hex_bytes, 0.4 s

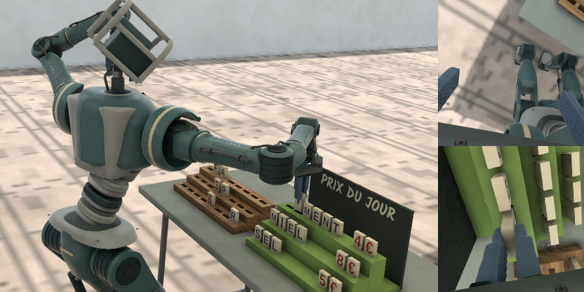R 275 672 1652, -1 100 0, -86 0 -51, 11. L -327 412 2051, 0 100 1, 75 0 -66, 110. Base. Camera 846, 1 31 95, 100 -4 0

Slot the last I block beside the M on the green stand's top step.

8037FD83A800800800FFF800800800800800800000800800800
